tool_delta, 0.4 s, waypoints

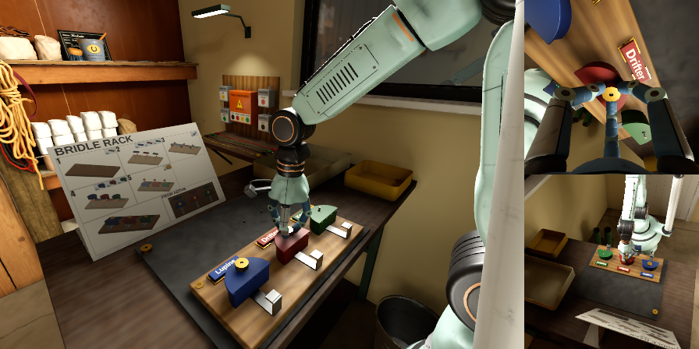R 62 357 482, 0 100 0, 26 0 97, 22, tips 0 -19 146, 16 9 146, -17 10 146. Base. Camera 446, 0 41 91, 100 0 0

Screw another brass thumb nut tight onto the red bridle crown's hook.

R500500499500500604485t500507497i489497495m510494495 B500500500
